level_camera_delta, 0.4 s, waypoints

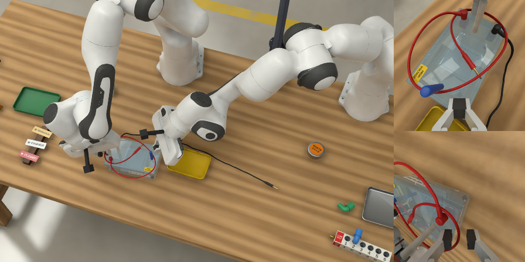R -358 1678 929, 44 90 -1, -90 44 1, 21. L -171 1672 945, -57 81 -17, -29 0 96, 0. Camera 2553, -2 86 52, 100 2 0

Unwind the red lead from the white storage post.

R500500500500500500479 L500506500500500500500
